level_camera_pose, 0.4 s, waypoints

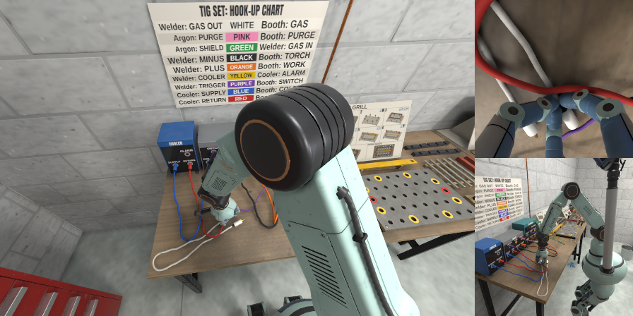R -38 670 313, 12 99 12, 27 -15 95, 1, tips 0 -2 146, 11 10 146, -8 5 143. Base. Head -8 46. Camera 685, 0 72 69, 100 0 0
R491668328512599512527485595001t500500500i500500500m500500500 B500500500 E500500

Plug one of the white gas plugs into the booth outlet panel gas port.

R491662328513599512527485595016t500518488i477484483m518489487 E502500
